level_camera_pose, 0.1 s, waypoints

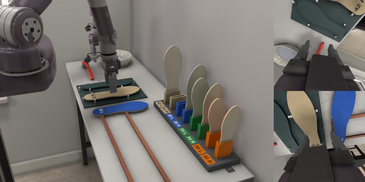R -112 519 1059, 3 100 0, 33 -1 -94, 75. L -176 463 1263, 0 100 0, -82 0 -58, 65. Base. Camera 598, 0 46 89, 100 0 0
R472630515503600500533499406075 L456616566500600500418500442065 B500500500

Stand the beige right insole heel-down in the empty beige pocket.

R464636521502600501533500406075 L456616566501600500418501442065
